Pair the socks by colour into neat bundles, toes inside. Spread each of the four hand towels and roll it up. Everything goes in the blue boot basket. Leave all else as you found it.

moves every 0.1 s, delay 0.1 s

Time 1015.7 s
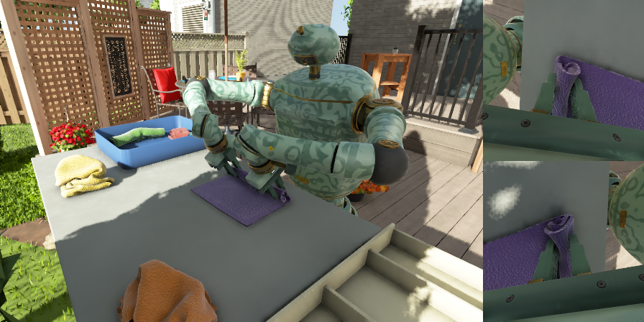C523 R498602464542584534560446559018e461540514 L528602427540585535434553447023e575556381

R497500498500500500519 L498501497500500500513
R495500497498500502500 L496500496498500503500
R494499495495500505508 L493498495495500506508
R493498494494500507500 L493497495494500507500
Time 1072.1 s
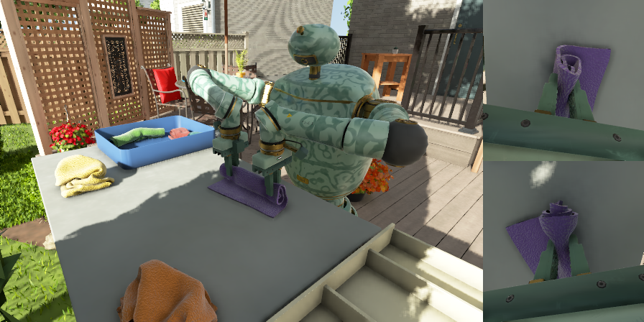C523 R496597455510599508570488570016e463531516 L524598424511599509426515434016e579545379

R502499501509500488500 L502499501509500488500
R501499502509500488500 L502498501509500489500
R501499502510500489500 L502498501509500489500
R502499501510500489500 L501499501509500489500
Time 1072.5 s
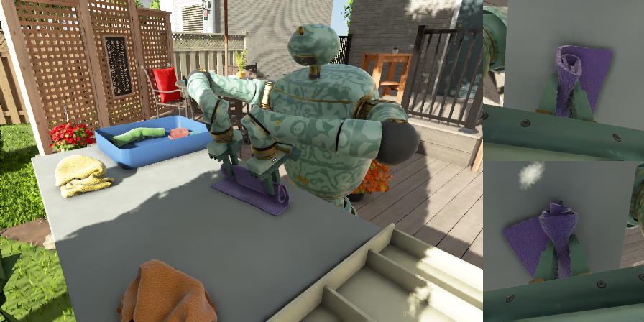C523 R496597456527594522566465567016e464534512 L524598425528593522430536438016e575545381

R500502500509500489500 L500502500508500490500
R497506498508500490500 L499505498506500492500e491509504
R495507496 L498506497503500496500
R494506495 L498505497
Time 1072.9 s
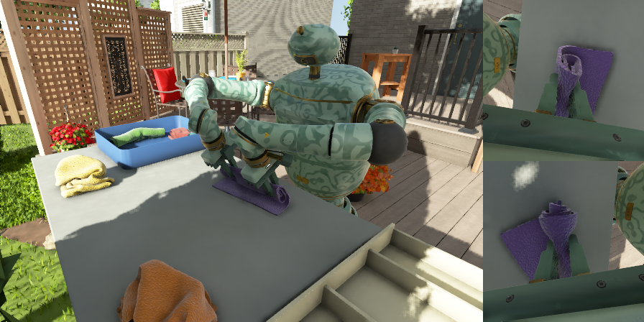C523 R496598455541585533559448561016e466538507 L524599424539586531436550442016e572547383

R494504497500500500500 L499504499
R496503498 L499503499
R497503498 L499502499
R496502497500500501510 L499502499500500500510
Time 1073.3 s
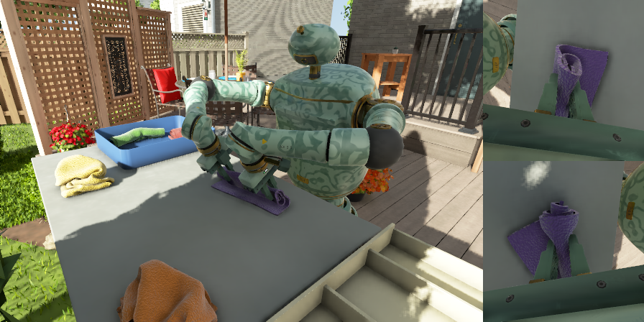C523 R494600453541585533559447561016e467539505 L523601423539586532436550442016e571548383

R495502497499500502508 L497502497498500502509
R494502496497500504522 L495501496497500504515
R494501496496500505500 L495501496496500504500
R495500496496500505503 L495501496496500504511
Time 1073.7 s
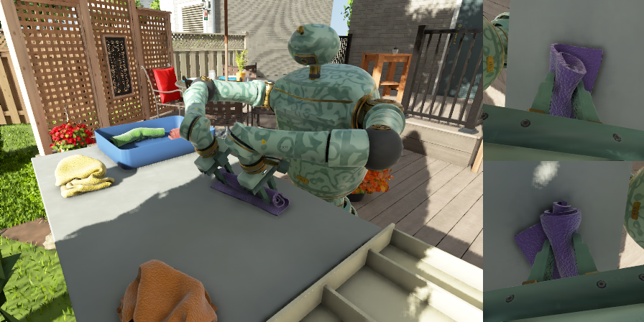C523 R491601451538587531561452562041e467538505 L521602422536589529434546441042e571549383

R494500495497500504500 L494499495497500503500
R494499495498500502503 L494498494499500502503
R494498494499500501500 L494498494
R494498494499500501503 L494499495
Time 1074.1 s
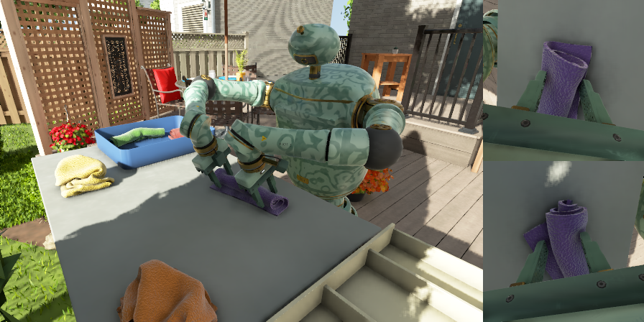C523 R488601449534590527563457564047e467538504 L518601419533591526432542439048e571549383

R493498494498500503500 L494499495498500502500
R492499493497500504500 L495499495497500504505
R492499493497500504500 L495498495496500505500
R491499493496500505500 L495498495496500505500
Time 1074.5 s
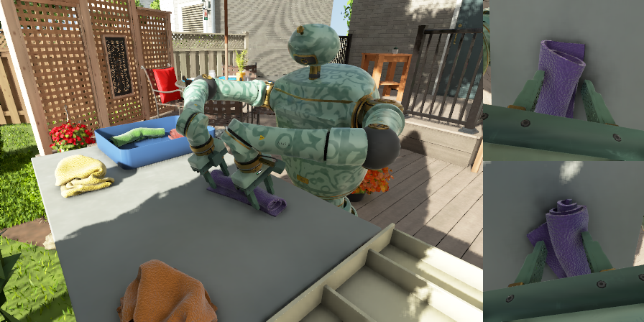C523 R485601446530592525565461565050e468537503 L516601417529593524431537438053e571548383

R494495495494500508500 L497495497494500507500
R498490498492500510500 L499490499492500510496
R499487499491500511500 L500487500490500512500
R500487500491500511500 L500488500490500512500
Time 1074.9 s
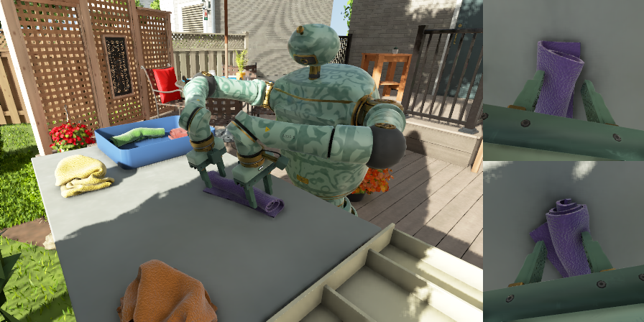C523 R483598444518597515569476568050e467533507 L514598416517598514427522435049e574546381

R503490502491500511500 L502491502491500512500
R507493505491500512500 L505493504491500511500
R509493507491500512500 L507493505490500511500
R510493507490500511503 L507493506490500512503
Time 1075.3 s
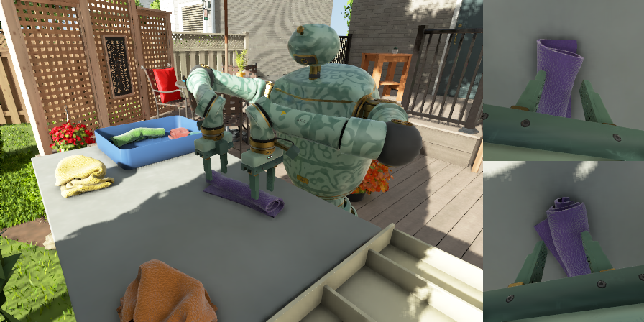C523 R485594445500600501571499570050e465527514 L515595417499600499425499434049e580544379

R510493507490500511500 L507493505491500512500
R509493506491500511500 L507494505492500510500
R506495504495500507500 L505496503495500506500
hold
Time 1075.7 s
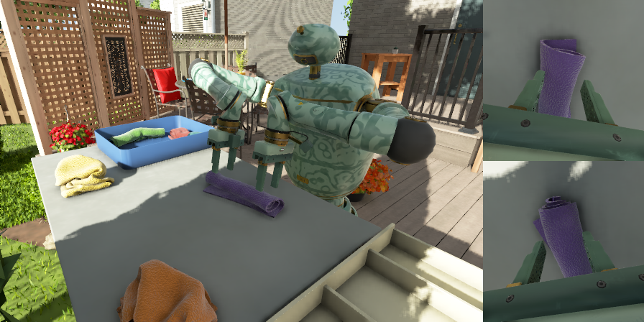C523 R489592448484598487570520569053e465523518 L518592419482597486427478435052e584543378

hold
L500500500500500500500
hold
L501499501
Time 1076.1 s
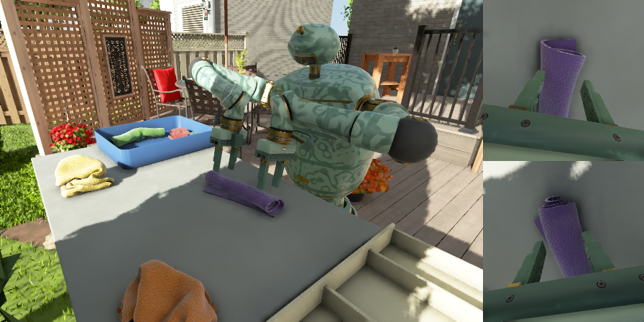C523 R488592448483598487570521569053e465523518 L518592419482597486427477435052e584543378

hold
hold
R505498494502499498510 L506494494501500500500
R510497488503498497521 L512488488503499500500
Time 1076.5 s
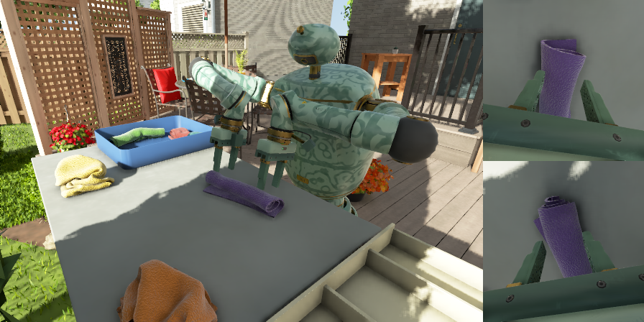C523 R489591447485598488570519569063e465523516 L519591418482597486427477435052e586543378

R513496486503498496500 L516486486504499500500
R513496486503498496511 L515485487504500500497
R511497486503499496500 L514485487504500499497
R511497486503499496503 L514485486504499499500
